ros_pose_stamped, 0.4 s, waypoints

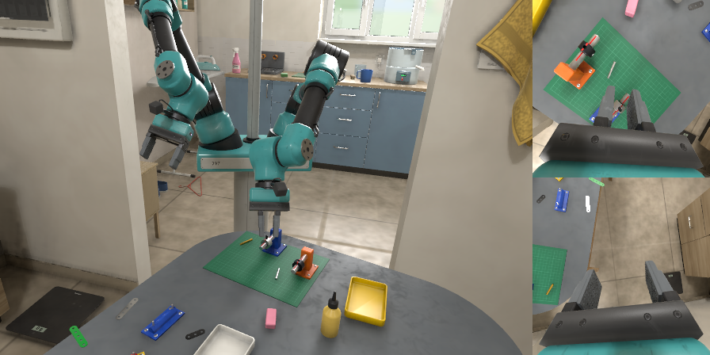R 646 -294 224, 50 -38 -78, -32 -92 24, 69. L 791 -28 89, 50 -4 -87, -8 -100 0, 22. Camera 1518 -137 536, -91 12 -39, 12 99 4
right_pose: {position: {x: 0.6461, y: -0.2943, z: 0.2239}, orientation: {x: 0.936, y: -0.122, z: 0.287, w: 0.165}}
right_gripper: {position: 0.0689}
left_pose: {position: {x: 0.7909, y: -0.0284, z: 0.0889}, orientation: {x: 0.965, y: -0.037, z: 0.259, w: 0.009}}
left_gripper: {position: 0.0221}

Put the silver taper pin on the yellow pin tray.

right_pose: {position: {x: 0.6462, y: -0.2942, z: 0.2238}, orientation: {x: 0.936, y: -0.122, z: 0.287, w: 0.165}}
left_pose: {position: {x: 0.8588, y: -0.0183, z: 0.0418}, orientation: {x: 0.967, y: -0.141, z: 0.212, w: 0.029}}
